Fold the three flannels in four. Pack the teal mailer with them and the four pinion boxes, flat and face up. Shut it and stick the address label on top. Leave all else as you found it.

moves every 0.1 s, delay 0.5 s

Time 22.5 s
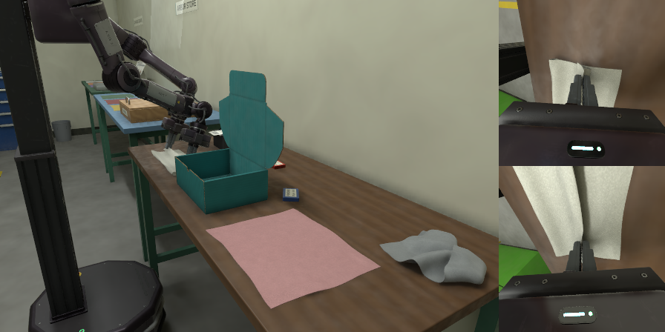C520 R441611559474590465584539538002e400525521 L408611614465592481580540545002e375502633

hold
L498498499
hold
hold
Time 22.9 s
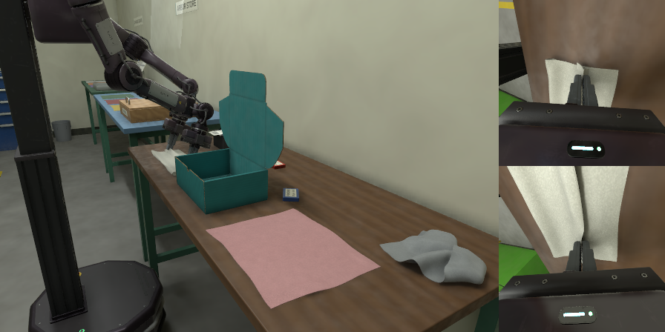C520 R442612559474590464584539538002e401524523 L409612615465592480580540545002e377502631

hold
R499499499500500500510 L498498499500500500510
R500498499500500500513 L499498499500500500513
L499497500
R500497499500500500520 L499497500500501500520
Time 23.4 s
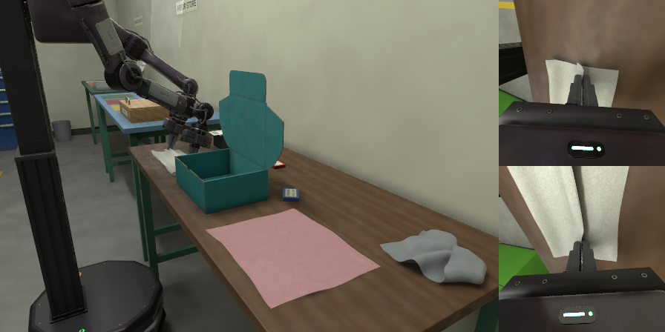C520 R442612559474590464584539538002e401524523 L409612615465592480580540545002e376502632

R500497499 L500497500
R499497499500500500519 L500496499500500500507
R499496500 L499495499
R499495500500500500507 L498495500500500500507
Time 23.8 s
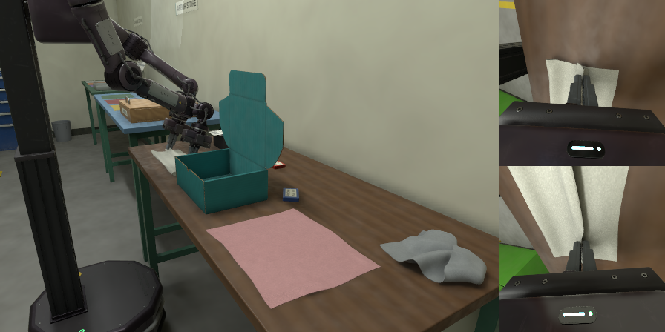C520 R442612559474590464584539538002e401524523 L409612615465592480580540545004e376502632

R499492499 L498492500
R498489499500500499507 L498489500500500500507
R496486500501500498500 L498485500
R495483500502500497506 L498482501500500500506
